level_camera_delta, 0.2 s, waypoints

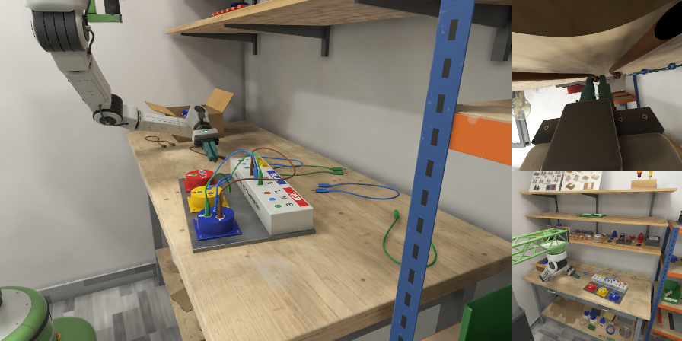R -159 369 1203, 36 53 -77, 91 0 42, 11. Base. Camera 387, 0 33 94, 100 1 0

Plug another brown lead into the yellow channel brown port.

R501501500499501500489 B500500500
